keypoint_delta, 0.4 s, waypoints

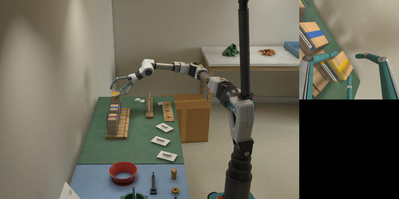R -257 964 2172, -83 56 0, -29 -42 86, 75, tips 0 -48 199, 26 15 198, -46 28 200. Base. Camera 1156, 0 43 90, 100 0 0

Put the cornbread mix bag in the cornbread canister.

R500509500495493512504506486t500511498i500499499m513487499 B500500500
